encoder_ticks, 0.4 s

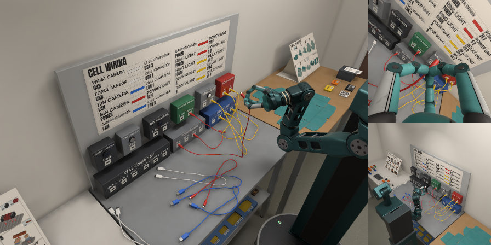R joints 102 48 138 68 -110 98, 134 -480 359, 20 -94 -26, -95 -25 17, 1, tips 0 -10 137, 5 3 134, -9 5 137. Torso joints 535. Base. Camera 1029 17 976, -57 -56 -61, -70 71 1
3211,2595,3613,2820,794,3159,1,0,-10,137,5,3,134,-9,5,137,535,0,0,2048

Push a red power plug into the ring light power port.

3217,2577,3592,2818,794,3130,0,0,0,129,-4,-2,127,4,-3,126,535,0,0,2048
